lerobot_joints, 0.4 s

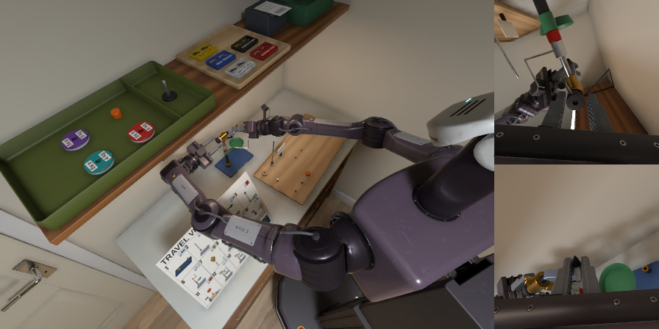R joints 67 5 -81 52 -10 -5 -63, 735 163 217, 64 68 -35, 29 -64 -71, 12. L joints 62 39 -63 31 -47 70 1, 689 270 233, 42 -91 0, 82 38 43, 31. Torso joints 835. Base. Camera 15 390 988, 55 -20 -81, -41 -91 -5
{"right_j1.pos": 66.5, "right_j2.pos": 4.9, "right_j3.pos": -80.8, "right_j4.pos": 52.3, "right_j5.pos": -10.3, "right_j6.pos": -4.9, "right_j7.pos": -62.8, "right_grip.pos": 11, "left_j1.pos": 61.8, "left_j2.pos": 38.6, "left_j3.pos": -63.0, "left_j4.pos": 30.9, "left_j5.pos": -46.8, "left_j6.pos": 69.9, "left_j7.pos": 1.1, "left_grip.pos": 28, "t1.pos": 834.9, "forward.pos": 0.0, "left.pos": 0.0, "turn_left.pos": 0.0}

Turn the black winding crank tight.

{"right_j1.pos": 66.5, "right_j2.pos": 4.9, "right_j3.pos": -80.8, "right_j4.pos": 52.4, "right_j5.pos": -10.3, "right_j6.pos": -4.9, "right_j7.pos": -62.8, "right_grip.pos": 0, "left_j1.pos": 62.4, "left_j2.pos": 38.1, "left_j3.pos": -64.4, "left_j4.pos": 30.4, "left_j5.pos": -46.0, "left_j6.pos": 70.6, "left_j7.pos": 1.4, "left_grip.pos": 0, "t1.pos": 834.9, "forward.pos": 0.0, "left.pos": 0.0, "turn_left.pos": 0.0}
